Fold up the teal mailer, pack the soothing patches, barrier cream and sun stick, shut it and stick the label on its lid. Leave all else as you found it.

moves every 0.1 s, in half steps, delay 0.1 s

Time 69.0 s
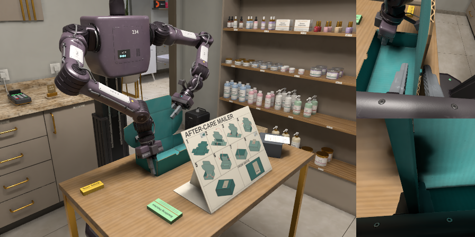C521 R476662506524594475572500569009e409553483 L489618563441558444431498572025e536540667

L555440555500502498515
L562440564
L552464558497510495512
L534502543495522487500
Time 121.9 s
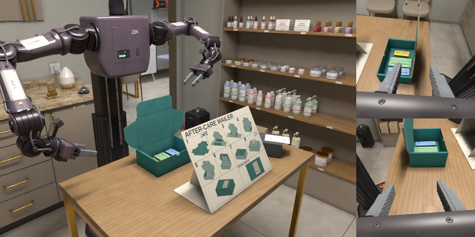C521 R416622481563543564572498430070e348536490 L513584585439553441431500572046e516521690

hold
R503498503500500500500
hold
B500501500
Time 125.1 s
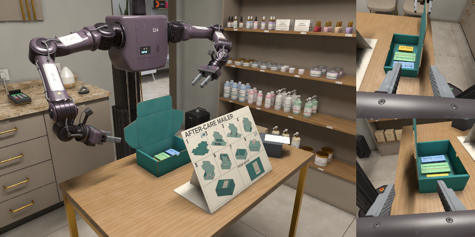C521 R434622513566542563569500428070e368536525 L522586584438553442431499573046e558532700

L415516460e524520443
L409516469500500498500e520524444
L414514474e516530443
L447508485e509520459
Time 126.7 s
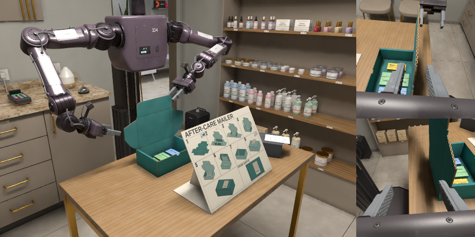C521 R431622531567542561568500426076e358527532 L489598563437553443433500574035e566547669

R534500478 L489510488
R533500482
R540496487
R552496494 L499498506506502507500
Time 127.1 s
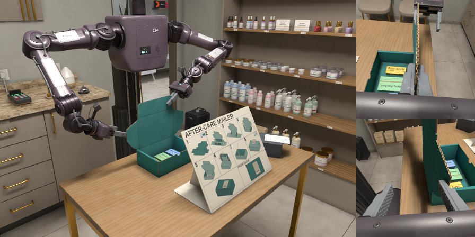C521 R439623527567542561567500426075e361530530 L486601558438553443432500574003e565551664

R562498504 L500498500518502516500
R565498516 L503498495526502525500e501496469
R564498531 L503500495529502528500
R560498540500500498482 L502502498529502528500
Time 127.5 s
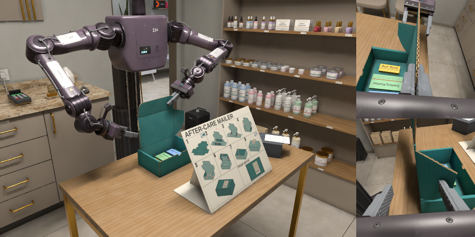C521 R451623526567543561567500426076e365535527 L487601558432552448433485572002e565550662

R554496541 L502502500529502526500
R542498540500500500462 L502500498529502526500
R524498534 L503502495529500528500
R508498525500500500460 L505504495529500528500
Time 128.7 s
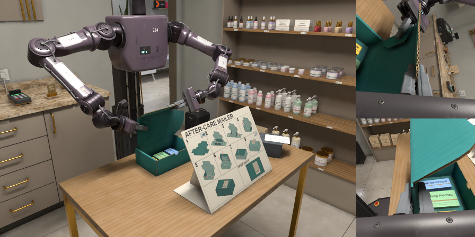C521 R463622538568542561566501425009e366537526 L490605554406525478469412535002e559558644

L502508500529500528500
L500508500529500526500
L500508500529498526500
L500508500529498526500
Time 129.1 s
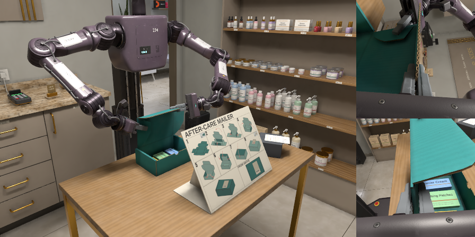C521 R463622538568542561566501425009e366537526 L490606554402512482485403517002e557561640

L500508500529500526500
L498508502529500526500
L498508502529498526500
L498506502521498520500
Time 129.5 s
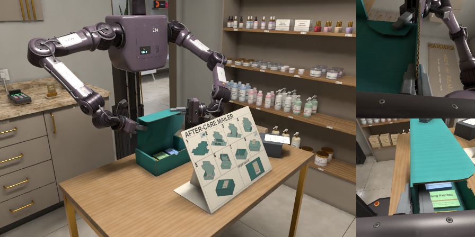C521 R463622538568542561566501425009e366537526 L490608554402496483505400495002e552566635

L500502502510500510500
hold
hold
L500498502497498497528
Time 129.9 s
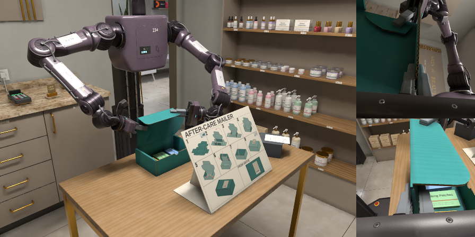C521 R463622538568542560566501425009e366537526 L490609554402489482514402484002e550568633

L500496502492498494540
L509494504484498485540
L524490505477500479540
L552486513474500477540
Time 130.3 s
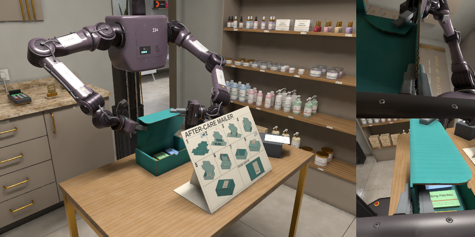C521 R463622538568542561566501425009e366537526 L491609554402494482508401491002e551566635

L574480520474498475540
L583478522474498475534
L575480524472500476522
L547488528472500478500
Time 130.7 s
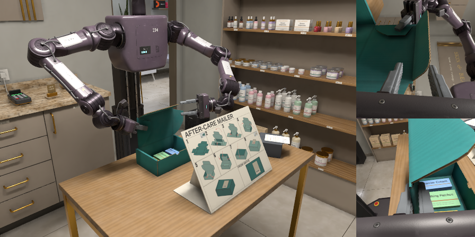C521 R464622538568542561567500426008e366537526 L505605557402508481490401511042e559556639

L524496534472498478506
L509502539472496478500e520482561
L503506540472496478500
L501506541473496479500
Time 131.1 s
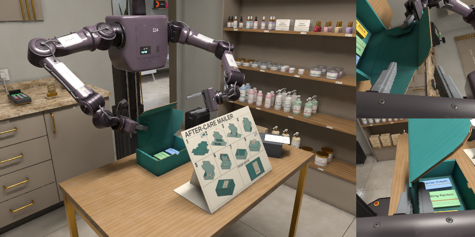C521 R463622538567542561567500426008e366537526 L512604564405522476471410533062e565549654

L501508539473496479503
L501508539472498478500
L501506539472498478500
L501504539473496479500
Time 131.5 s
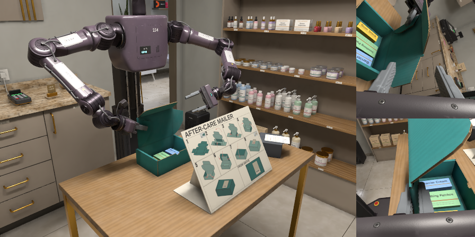C521 R463622538567542561567500426008e366537526 L513606572410530469458423548065e566548665

L501504539473496479503
L501506541472496478500
L501506539472496478500
L496508538473498479500
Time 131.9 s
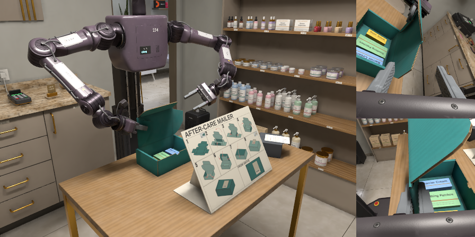C521 R463622538567542561567500426008e366537526 L513607580417537459445444561068e565544679

L492512537473498479504
L481524533472498478500
L466536530472500478500
L457540528474500477500
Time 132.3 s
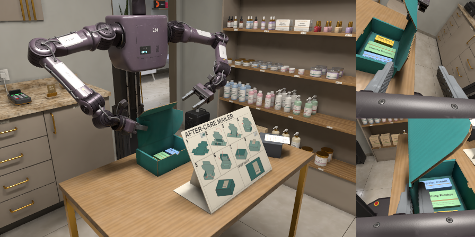C521 R463622538568542561567500426008e366537526 L511611587424540449436468570072e562542690

L454542525474500477504
L447538512477500479500
L445532500482498482500
L465518498490498490500
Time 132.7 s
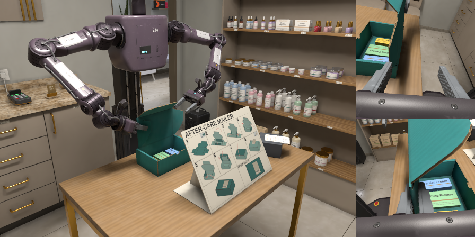C521 R463622539567542561567500426008e366537526 L501620592431542441433493574076e559545694

hold
hold
hold
L496494493508500506500
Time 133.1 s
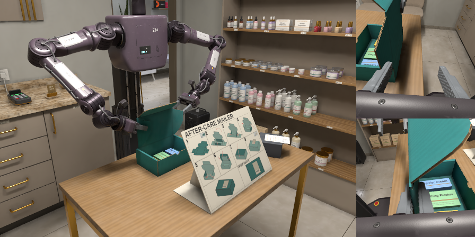C521 R463622538567542561567500426008e366537526 L496622591433542439432500574076e559547693

L494490483513502511500e512504473
L503492475508502508500
L512500473503500503500
L516502472
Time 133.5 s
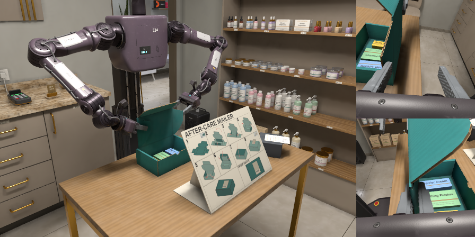C521 R463622538567542561567500426008e366537526 L497621587430542442433491574076e561548689

L517502467
L516502462
L512504454
L502504446
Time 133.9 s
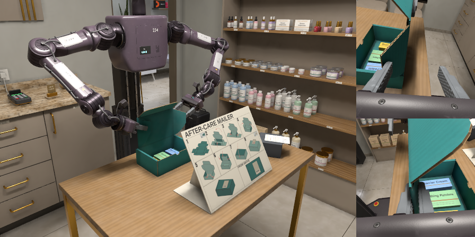C521 R464622538568542560566500425008e366537526 L500622579430542442433491574076e562550684

L491502441
L474502440
L463500445500500500482e499524441
L460500450e497520443
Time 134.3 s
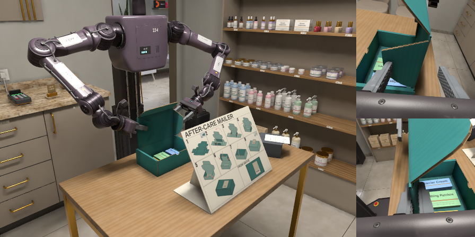C521 R464622538568542560566500425008e366537526 L496623565430542442433491574076e562555673

L459500456500500500462
L463498473
L471498490500500500460
L480498502500500498463
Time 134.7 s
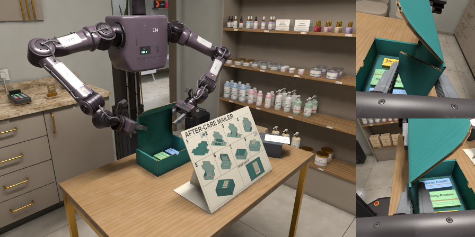C521 R463622538567542561567500426008e366537526 L488623557430542442433491574041e561560662

L490498508500500498460
L494498508
L497498507
L495498507
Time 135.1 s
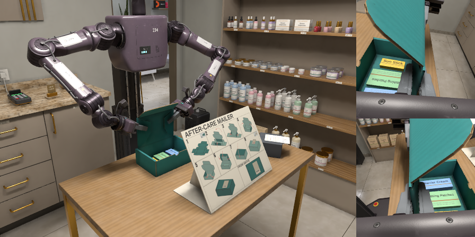C521 R463622538568542560565501424008e366537526 L486623558431543441433492574009e561560662

L497498505500502502500
hold
hold
R510500506510496510500 L502498500506502507500
R517502504521496522500 L505500495511502512500
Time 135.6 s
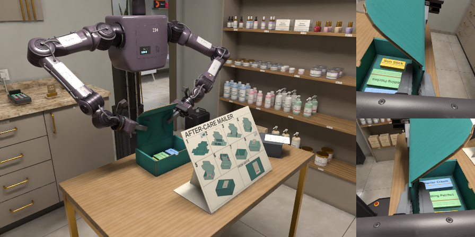C521 R463622538568542560566501425008e366537526 L486623558432543441432492573009e561561663

R522502499526498525500e543526474 L511502485517504519500
R525506492529498526500 L514504480522504526500
R524508490529496528500 L514506478527502527500
R524508490529496526500 L513508477527502527500
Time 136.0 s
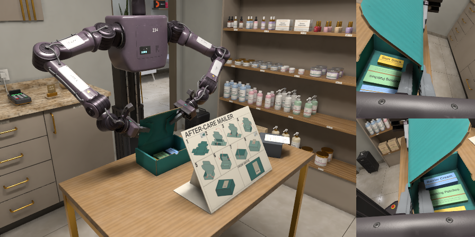C521 R467623536561541568564526427008e373541522 L489623556426541447435473571008e561561659

R523510491529498526500 L512510479525502527500
R521510493526498525512 L510508479524502525512
R516506498518498514500 L505504487514502517500
R510502506507496505532 L499500494503502505532
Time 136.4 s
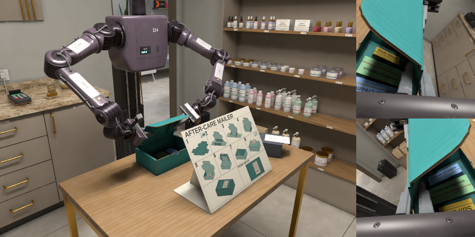C521 R470626531553536576556553436008e385547518 L493626552418537455442447562008e559563651

R502500508498496498500 L496498501496502499500
R496498501492500494528 L503500505490500494538
R493498495489500488500 L508500508488500490500
R490498490487500489516 L513498513487500489524e510486508
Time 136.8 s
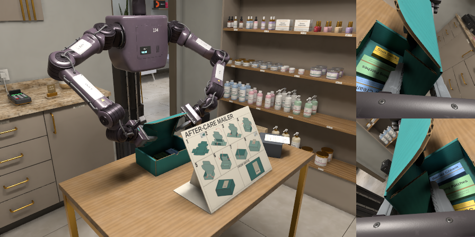C521 R471626531553536577557553437054e387548517 L493626551418536456443448563046e558563651

R480496484484498491500 L519496522489502486500
R467494481482496494506 L526494533492504481506
R453492474477494499500 L535494545499506478500
R445492467475492506505 L541492554504508474505
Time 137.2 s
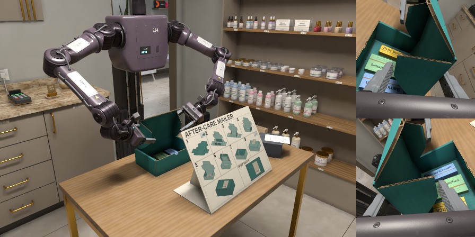C521 R467626528554541573561540432075e382545518 L497626555422541454439460568075e561559655

R440492462478490511500 L544494560509510475500
R437498467482492510508 L544492558510508479508
R443520501485502497500 L529476537499506478500
R448540541486512485509 L511460512489504472507
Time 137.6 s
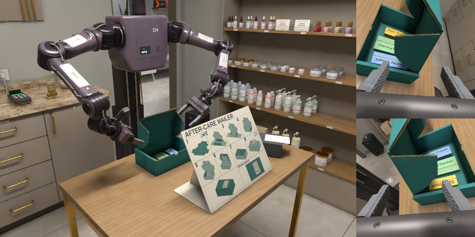C521 R452626519547557567563531429088e375538520 L508624568429559461436469570088e566548665

R448546559486518476500 L502450502485502471500
R450546559488518474508 L500450500485502471505
R454548558488518476500 L495454497487502468500e507468503
R459548556488518476505 L490460494489500468500
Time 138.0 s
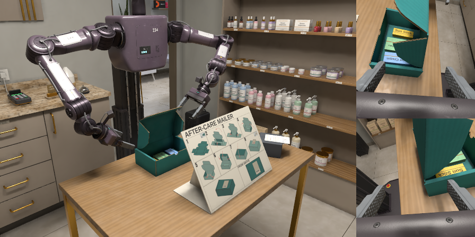C521 R442635530562554557559516421105e364534527 L508615568441568456433490573100e567543668

R479546560491516479500 L475466491493498469500
R502546563492512483500 L459472491497496468500
R535540564 L453474490498496466500
R559532561 L453474490500496465500
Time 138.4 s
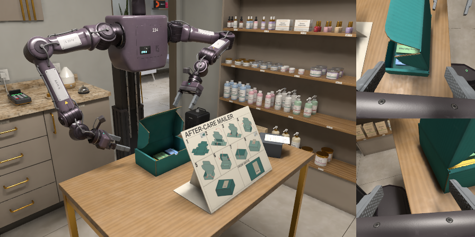C521 R438645542575548546551501414110e362536529 L503607566460577451432511573100e568538664

R571520560500502500500e530542487 L453474490501496467500
R573512561e530536487 L449474485499496467500
R573506561e530536489 L440482470498498474500
R566504557 L428494453498498484500
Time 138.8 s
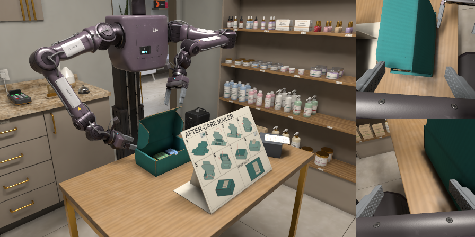C521 R453651555576547544550500413110e368545527 L492602563482584449435529570100e565534640

R541500536 L424504443500498492500e434494380
R513498513 L430506444e438498407
R501498504 L458504467
hold
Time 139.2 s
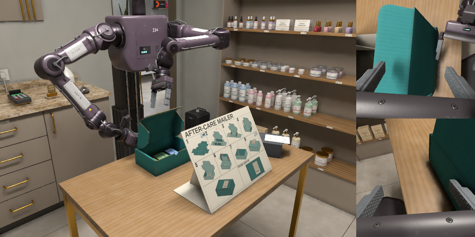C521 R462652562576547544550500413110e372550526 L476602550490585449437534570100e552532614

hold
L503498505
hold
hold
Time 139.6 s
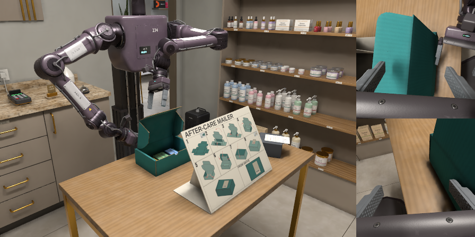C521 R462651563576547544550500413110e372550526 L475602549490585449437534570100e550532613

L498500500
L498500500
hold
hold
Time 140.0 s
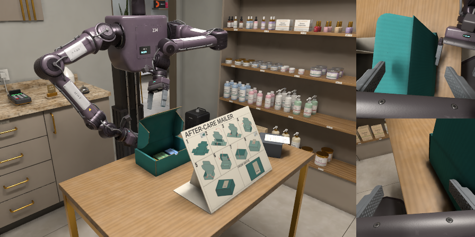C521 R462652562576547544550500413110e372550526 L474602549490585449437534570100e550533612

L517524476
L532550450
L540552448
L539544456e506516509
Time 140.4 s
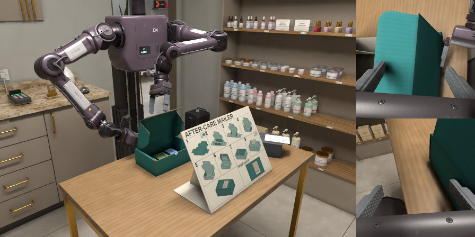C521 R462651563576547544550500413110e372550526 L478608543490585449437534570100e550536613

L537544463e503512505
L532544470
L527544475503500503500
L522540481506500507495
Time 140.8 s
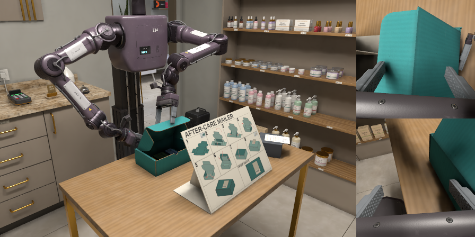C521 R462651563576547544550500413110e372550526 L486619533489585449437534570100e551540615

L517538486506498507500
L512536491508498508487
L506526499513500513500
L501516504518500516485
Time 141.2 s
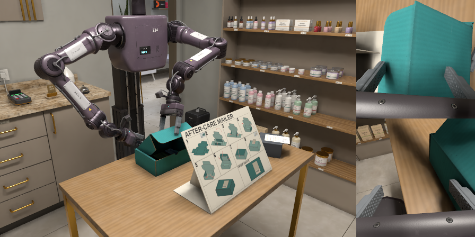C521 R462652563576547544550500413110e372550526 L489627530485587453435527571092e550544615

L495514507520500516500
L494512508518500516491
L492510510516500515500
L494510510513500513493
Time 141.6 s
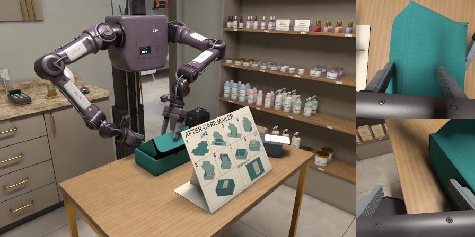C521 R462651563576547544550500413110e372550526 L489630530474590466433509574070e548546613

L494512510515500513500
L494514508516500515500e481504480
L497518503518500516500
L500522500518502518500
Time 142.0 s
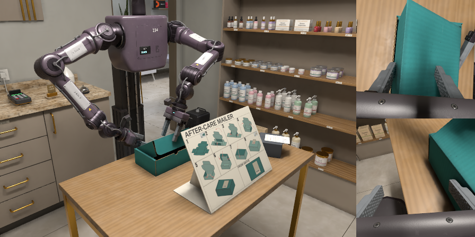C521 R462652563576547544550500413109e372550526 L489632531465590475432494574064e546547611

L502522500513502513500
L502518500508500506504
L502516500500500498500
L503514497492500492506
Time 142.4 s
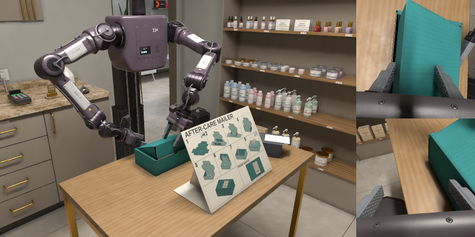C521 R462652563576547544550500413109e372550526 L490637529457589484434481572064e541549608

L503516497487500489500
L505516497485500487507
L507516496487500487500
L507516494487500487500
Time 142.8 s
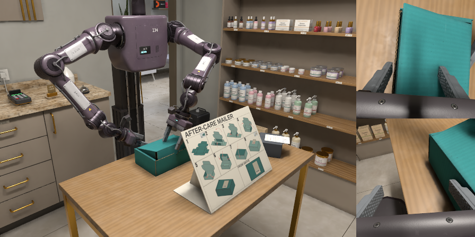C521 R462651563576547544550500413109e372550526 L491640528463590477433491574077e542550609

L505516497482500484500
L502512500479500480500
L500504502484500485500
hold
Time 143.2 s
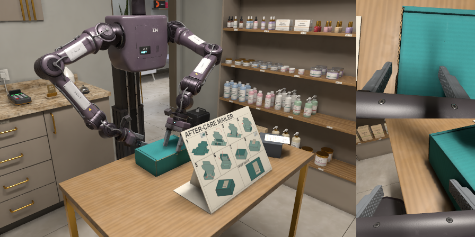C521 R462652562576547544550500413110e372550526 L492643527474590466433508574077e544551611

hold
hold
R465488483 L510460510498500498500
R430476461 L523420519495500495497e537454520
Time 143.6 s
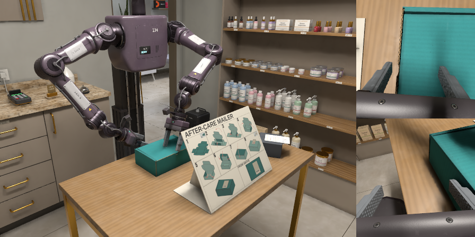C521 R462652563576547544550500413110e372550526 L492643527476590464433512574077e544551612

R418472447 L545416537488502490500e555448545
R421474440 L566438555483504487495e564462574
R422476436 L580452562480506486500e563466590
R426474437 L582458562480506486497e555468596
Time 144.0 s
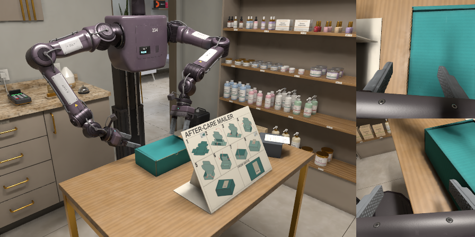C521 R445646551576547544550500413110e364539528 L501628534481588457436522573072e556542623

R431458442 L582460562480504486500e544476603
R442440452 L580460562478504486497e535474611
R465418471 L580460564480506486500
R486400491 L580458564480506486500
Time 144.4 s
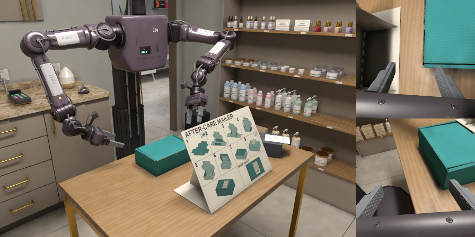C521 R430637538576547544550500413110e358528533 L520619547488582444442540571066e567535646

R498394502 L580460564480504486500
R501392504 L582458564478504484495
R500394502 L580458564478506486500
R500394502 L580460564480506486500
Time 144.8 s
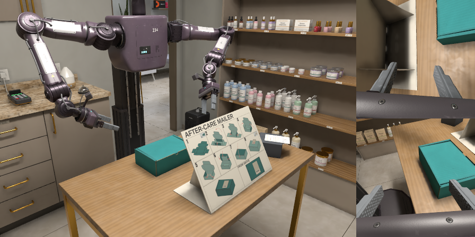C521 R428614537576548544550500413110e351511544 L538609561495573432450557565061e568532674

R500392502e484448565 L580458562480504484500
R500400502 L578458562480504484495
R501438504 L578458564480504486500
L580458562478504486497
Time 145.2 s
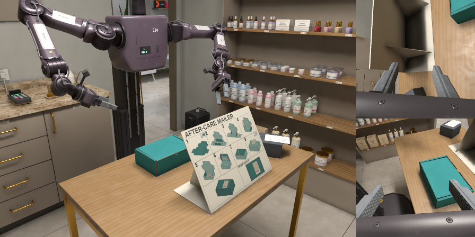C521 R428591537576548544550500413110e347499559 L556600574500562422460572557056e559530700

L579458560478506486500
L577458560480506486500
L578456562480504484500
L578456564480504484495e462500533
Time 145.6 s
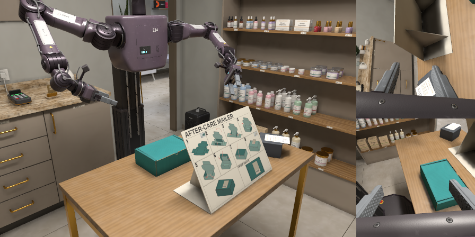C521 R429589537576547544550500413110e347498560 L574591588502549413470583546053e547528715

L579456566480504486500e469504525
L578456564478504486500e479504515
L576458563478506486500e487504507
L578456564480506484495
